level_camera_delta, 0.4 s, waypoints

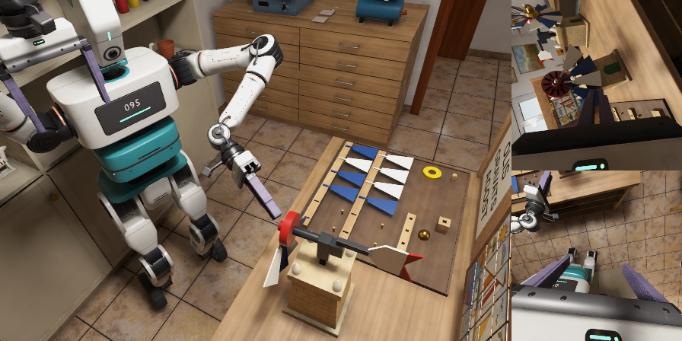R -408 371 597, 0 100 0, -75 0 -66, 128. L -2 691 558, 55 44 -71, -19 89 41, 9. Base. Camera 888, -5 69 72, 100 8 0

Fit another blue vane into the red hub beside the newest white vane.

R500500500 L587527573464448545501 B500500500
